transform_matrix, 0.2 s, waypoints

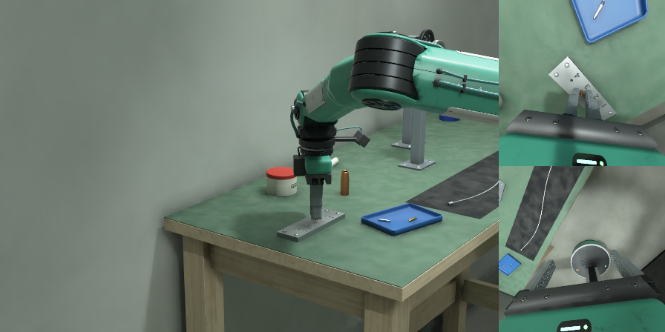R 577 25 311, 0 0 -100, 0 -100 0, 110. L 466 680 29, -1 0 -100, -100 9 1, 14. Camera -1054 969 599, 95 -10 -29, -11 -99 -1
right matrix: 1.000 0.000 -0.002 0.577 0.000 -1.000 -0.002 0.025 -0.002 0.002 -1.000 0.311; gripper: 0.110
left matrix: -0.093 -0.996 -0.005 0.466 -0.996 0.093 0.003 0.680 -0.002 0.005 -1.000 0.029; gripper: 0.014

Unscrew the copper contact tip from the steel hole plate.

right matrix: 1.000 0.000 -0.001 0.577 0.000 -1.000 -0.001 0.024 -0.001 0.001 -1.000 0.311
left matrix: -0.520 -0.854 -0.011 0.467 -0.854 0.520 -0.002 0.679 0.008 0.008 -1.000 0.028
